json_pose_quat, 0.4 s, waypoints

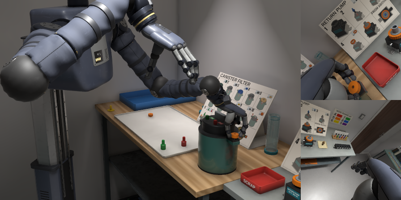R 448 -279 1362, 0 0 -100, 100 0 0, 96, tips 15 -12 123, 21 106 124, 4 106 125, -13 107 122, -28 104 102. L 585 171 1037, 1 -1 -100, -84 -54 0, 26, tips 13 -25 125, 24 -67 126, 6 -67 126, -10 -40 66, -22 -40 59. Base. Camera 667 -1116 1578, -29 91 -31, 95 31 -1
{"right": {"position": [0.448, -0.279, 1.362], "rotation": [0.000, 0.707, 0.707, 0.000], "gripper": 0.096, "thumb": [0.015, -0.012, 0.123], "index": [0.021, 0.106, 0.124], "middle": [0.004, 0.106, 0.125], "ring": [-0.013, 0.107, 0.122], "little": [-0.028, 0.104, 0.102]}, "left": {"position": [0.585, 0.171, 1.037], "rotation": [0.001, 0.877, -0.480, 0.004], "gripper": 0.026, "thumb": [0.013, -0.025, 0.125], "index": [0.024, -0.067, 0.126], "middle": [0.006, -0.067, 0.126], "ring": [-0.010, -0.040, 0.066], "little": [-0.022, -0.040, 0.059]}, "base": [0.000, 0.000, 0.000]}

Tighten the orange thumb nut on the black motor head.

{"right": {"position": [0.448, -0.278, 1.361]}, "left": {"position": [0.584, 0.171, 1.037], "rotation": [-0.001, 0.932, -0.364, -0.004], "gripper": 0.007, "thumb": [0.016, -0.038, 0.122], "index": [0.023, -0.060, 0.124], "middle": [0.006, -0.061, 0.124], "ring": [-0.010, -0.040, 0.064], "little": [-0.021, -0.040, 0.058]}}
